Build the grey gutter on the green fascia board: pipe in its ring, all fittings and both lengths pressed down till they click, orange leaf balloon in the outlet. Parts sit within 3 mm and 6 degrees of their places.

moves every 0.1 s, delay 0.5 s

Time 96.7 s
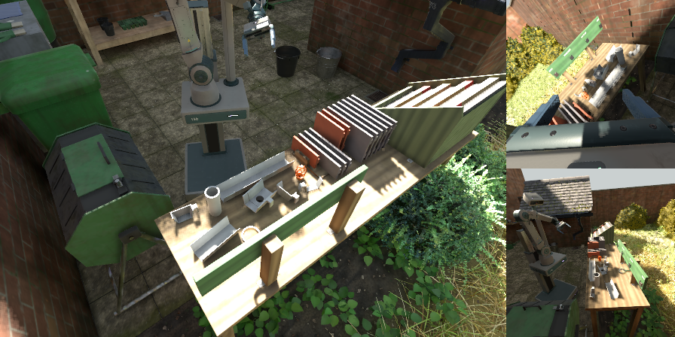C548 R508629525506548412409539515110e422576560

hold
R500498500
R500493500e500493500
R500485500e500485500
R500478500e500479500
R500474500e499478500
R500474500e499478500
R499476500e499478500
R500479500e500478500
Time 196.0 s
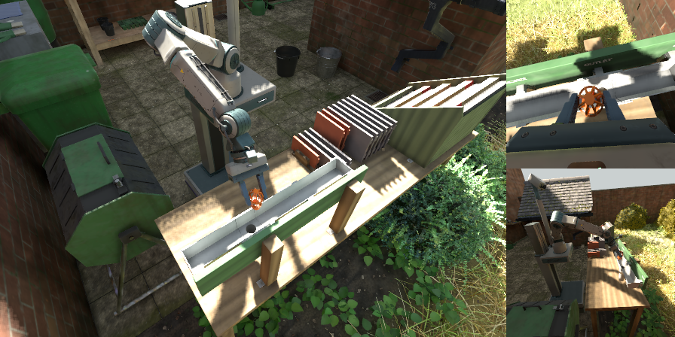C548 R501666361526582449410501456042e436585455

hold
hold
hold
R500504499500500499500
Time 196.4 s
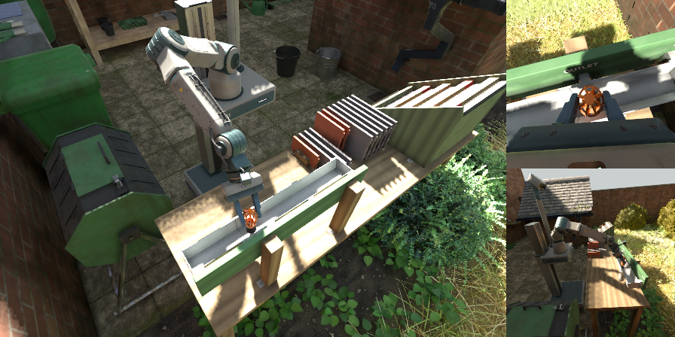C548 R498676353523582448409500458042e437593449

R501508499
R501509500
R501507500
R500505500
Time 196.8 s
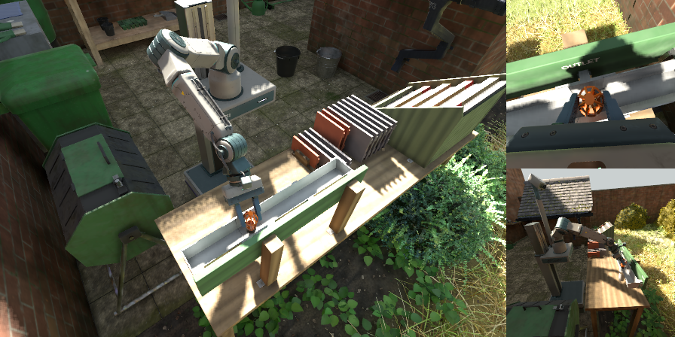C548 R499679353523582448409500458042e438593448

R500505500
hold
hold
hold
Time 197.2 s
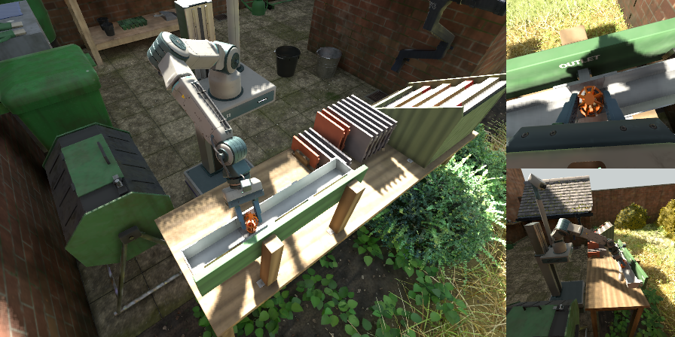C548 R499682353524582448409500458042e438595448

hold
R500503500
R500507500
R500509500
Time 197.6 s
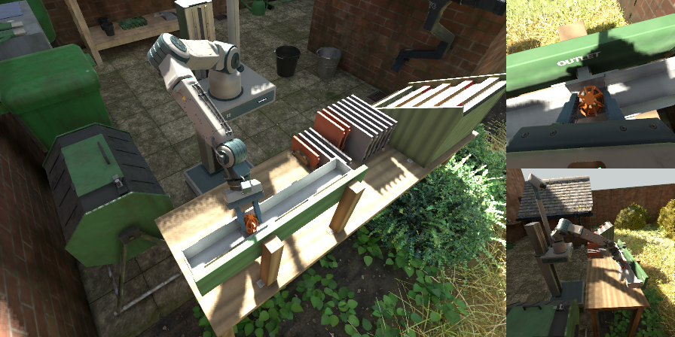C548 R499684353524582448409500458042e438596447

R500507501
R500504501e496505499
Re496505499
hold
hold
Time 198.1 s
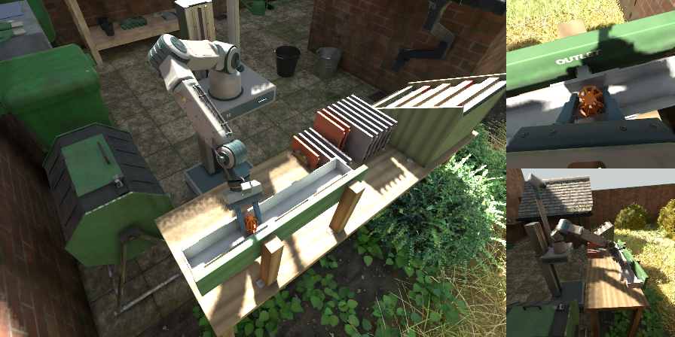C548 R499685353524582448409500458042e438596447

R500501500501500499527
hold
hold
hold
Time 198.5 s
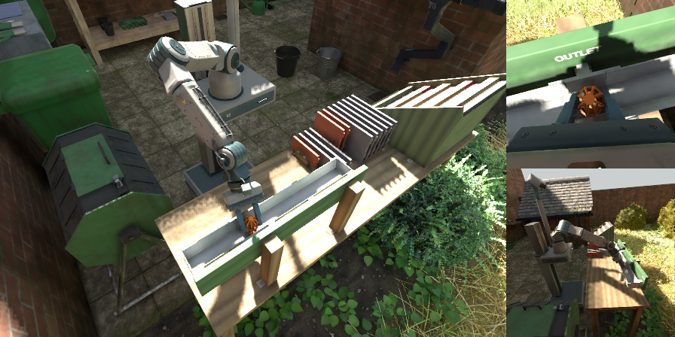C548 R499687353524582448409500458042e437598446

R499495502
R497487504
R495476509
R493467514
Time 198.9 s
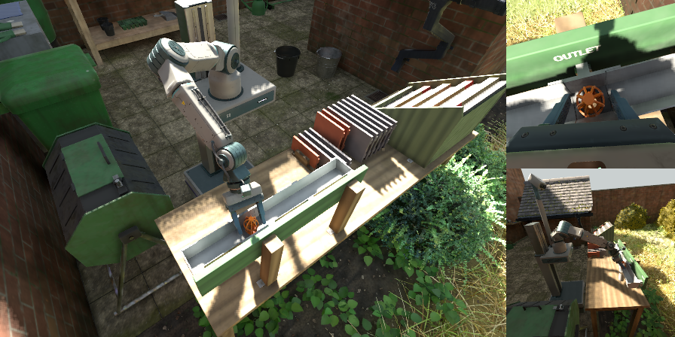C548 R499687353525582449409501458069e437599446

R488462522
R481461530e484463533
R475464536e481462539
R474468538e479467541
R476476534500500500500e480476537
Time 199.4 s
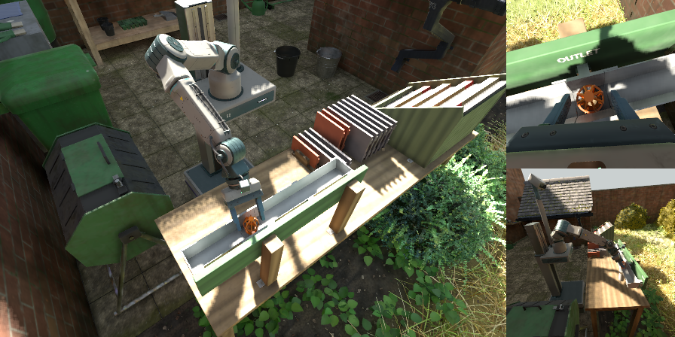C548 R498682355525582449409501458069e435595448

R481483526e485484529
R489490516e491491517
Re496497507
hold
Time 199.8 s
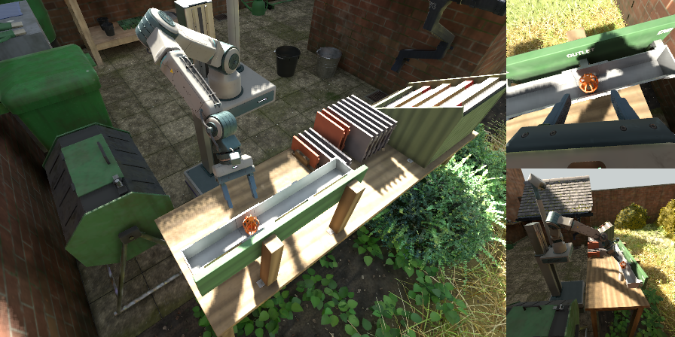C548 R491666366525582448409501458069e429581461

hold
hold
hold
hold
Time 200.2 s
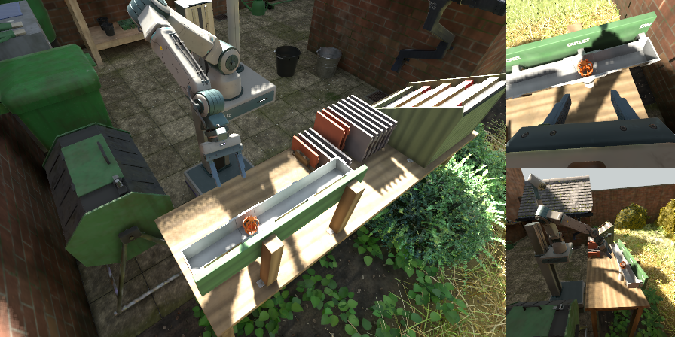C548 R483658377525582448409501459069e423574474

hold
hold
hold
hold
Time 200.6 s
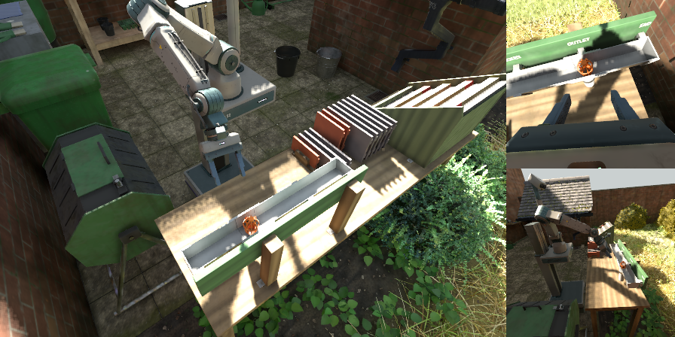C548 R483658378525582448409501458069e423574474

hold
hold
hold
hold
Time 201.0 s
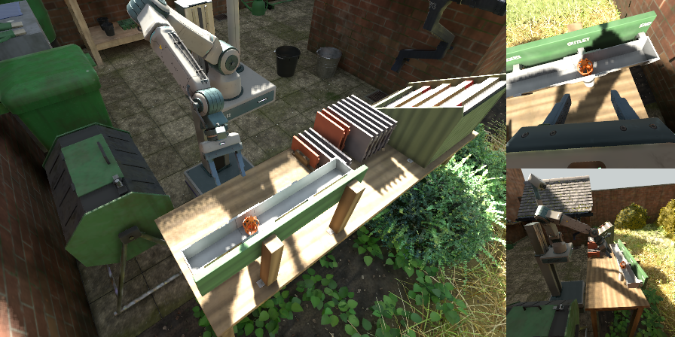C548 R483658378525582448409501458069e423574474

hold
hold
hold
hold
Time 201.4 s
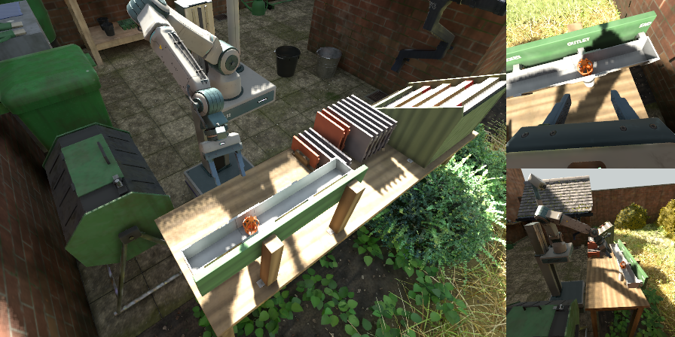C548 R483658378525582448409501458069e423574474

done
